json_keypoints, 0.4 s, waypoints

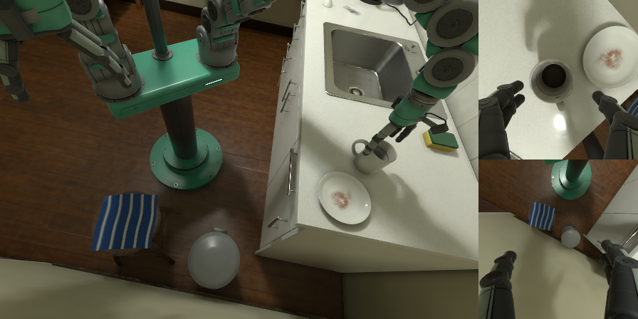R 455 -279 1224, 0 0 -100, 16 99 0, 126, tips 0 -75 146, 12 74 147, -12 74 147. L 770 348 1031, 16 -1 -99, -6 -100 0, 106, tips 0 63 146, 12 -61 147, -12 -61 147. Camera 808 -222 1495, -36 33 -87, 53 84 11
{"right": {"points": [454.8, -278.6, 1344.4, 442.9, -350.7, 1224.4, 466.9, -206.5, 1224.4], "thumb": [0.0, -74.9, 145.6], "index": [11.5, 73.6, 146.7], "middle": [-11.5, 73.6, 146.7]}, "left": {"points": [750.4, 349.1, 1149.0, 766.1, 284.8, 1030.6, 773.8, 410.7, 1030.5], "thumb": [0.0, 62.6, 145.8], "index": [11.5, -60.7, 146.7], "middle": [-11.5, -60.7, 146.7]}}

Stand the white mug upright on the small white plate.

{"right": {"points": [454.8, -278.6, 1344.5, 442.9, -350.6, 1224.5, 466.8, -206.5, 1224.5]}, "left": {"points": [763.0, 358.2, 1103.6, 779.4, 297.1, 985.1, 787.7, 417.5, 985.6], "thumb": [0.0, 59.8, 146.3], "index": [11.5, -58.4, 147.3], "middle": [-11.5, -58.4, 147.3]}}
